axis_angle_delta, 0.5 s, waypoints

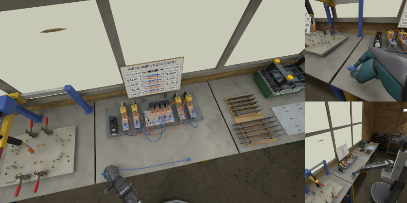R 607 425 64, 4 64 -77, 100 3 8, 0, tips 18 37 122, 16 63 122, 7 32 72, -8 29 65, -17 31 58. Base. Camera 496 102 1165, 47 -7 -88, -19 -98 -2

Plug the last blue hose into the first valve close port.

position: 3.0 -6.0 7.9; rotation: -0.68 -0.51 0.54 19.9; thumb: 0.1 0.8 -0.1; index: 0.0 -0.7 -0.1; middle: 0.0 0.0 0.1; ring: -0.1 0.1 -0.1; little: 0.0 0.0 0.2
base: 0.0 0.0 0.0
